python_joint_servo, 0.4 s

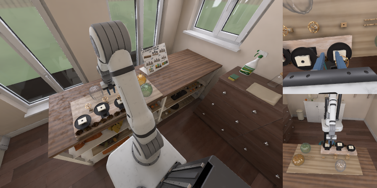R joints 6 25 113 0 43 2, 538 -51 209, 0 0 -100, -15 -99 0, 31. Torso joints 543. Base. Head -40 49. Camera -16 100 791, 50 -42 -76, -64 -77 0
arm.servo_j([0.106, 0.436, 1.964, 0.001, 0.744, 0.040])
arm.gripper.move(0.031)
torso.move(0.543)
base.move(0.000, 0.000, 0.000)
head.move(-0.698, 0.856)

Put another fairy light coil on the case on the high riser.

arm.servo_j([0.006, 0.675, 1.716, -0.001, 0.756, 0.142])
arm.gripper.move(0.064)
